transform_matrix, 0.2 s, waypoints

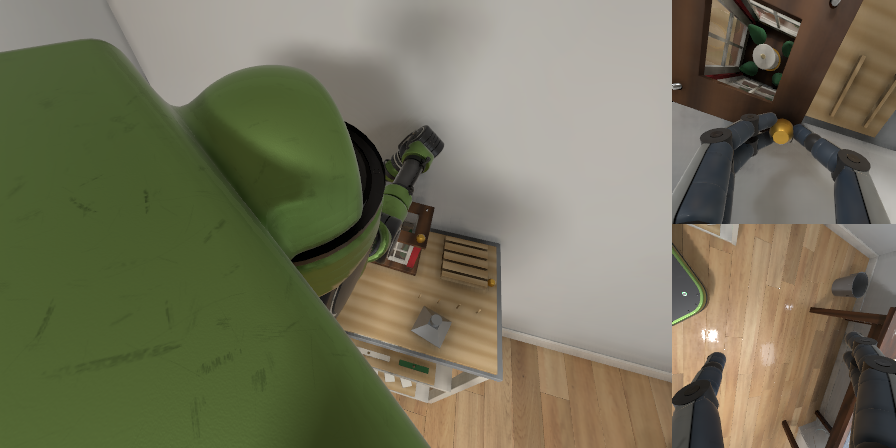R 340 -316 111, 40 -15 -90, 85 -31 43, 126, tips 0 -75 146, 12 74 147, -12 74 147. L 480 620 213, 4 0 -100, -90 44 -3, 16, tips 0 17 145, 12 -16 146, -12 -17 147. Base. Head 68 55. Camera 61 69 998, 22 54 -82, 93 -38 0
right matrix: 0.344 0.849 0.400 0.340 0.939 -0.311 -0.147 -0.316 0.000 0.426 -0.905 0.111; gripper: 0.126; thumb: 0.000 -0.075 0.146; index: 0.012 0.074 0.147; middle: -0.012 0.074 0.147
left matrix: -0.435 -0.900 0.037 0.480 -0.900 0.435 -0.003 0.620 -0.014 -0.034 -0.999 0.213; gripper: 0.016; thumb: 0.000 0.017 0.145; index: 0.012 -0.016 0.146; middle: -0.012 -0.017 0.147
base: 0.000 0.000 0.000
head: 1.181 0.952

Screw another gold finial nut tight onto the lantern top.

right matrix: 0.344 0.849 0.400 0.340 0.939 -0.312 -0.146 -0.316 0.001 0.426 -0.905 0.110
left matrix: -0.436 -0.899 0.037 0.480 -0.900 0.436 -0.003 0.619 -0.013 -0.035 -0.999 0.210; gripper: 0.002; thumb: 0.000 0.005 0.141; index: 0.012 -0.006 0.143; middle: -0.012 -0.007 0.143
